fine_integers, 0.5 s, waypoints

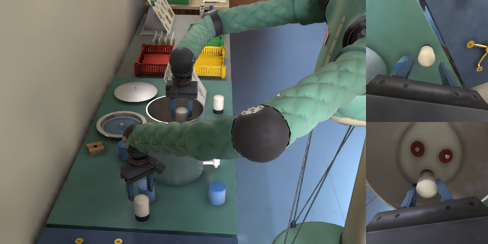R 646 17 217, 0 -1 -100, 100 -1 0, 47. L 756 335 105, 0 -1 -100, 71 70 0, 63. Base. Camera 550 1469 1058, 5 -85 -52, -100 -6 0
64587,1717,21739,22328,22046,-86,4651,75631,33534,10480,12134,28950,-71,6281,0,0,0

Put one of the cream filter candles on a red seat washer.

64600,1693,21604,30402,7629,-21,3692,75670,33483,10433,12255,28886,-32,6281,2,4,0
